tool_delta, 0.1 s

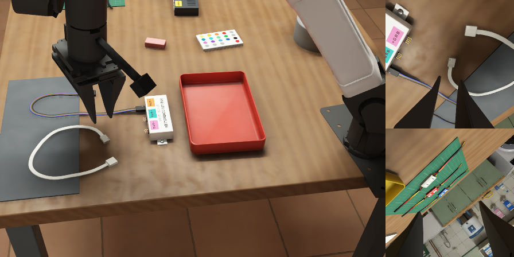R -78 458 1090, -77 56 -29, -2 -48 -88, 75. L -126 526 582, -9 100 1, -82 -7 -57, 24. Camera 1435, 2 69 72, 100 -3 0

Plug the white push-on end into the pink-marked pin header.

L499500507502502503500
